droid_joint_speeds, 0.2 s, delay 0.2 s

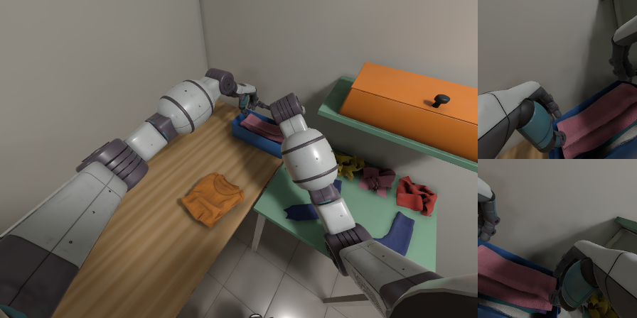R joints 39 16 -14 106 -17 -96 55, 744 -301 141, 16 -7 -98, 66 -74 16, 30, tips 21 33 153, 30 83 155, 6 83 155. L joints 77 10 -60 62 58 -49 -2, 891 -148 145, 8 -16 -98, -70 69 -17, 30, tips 21 -33 153, 29 -84 154, 6 -83 154. Torso joints 525. Base. Head -7 51. Camera 156 -10 694, 62 -8 -78, -12 -99 0

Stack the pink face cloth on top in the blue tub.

[0.00, 0.02, -0.08, 0.12, -0.17, 0.00, 0.01, 0.75, 0.000, 0.000, 0.000, 0.000, 0.000, 0.000, 0.000, 0.000, 0.000, -0.05, 0.09, 0.07, 0.18, 0.01, 0.10, -0.02, 0.75, 0.000, 0.000, 0.000, 0.000, 0.000, 0.000, 0.000, 0.000, 0.000, 0.000, 0.000, 0.000, 0.00, 0.00, 0.00]
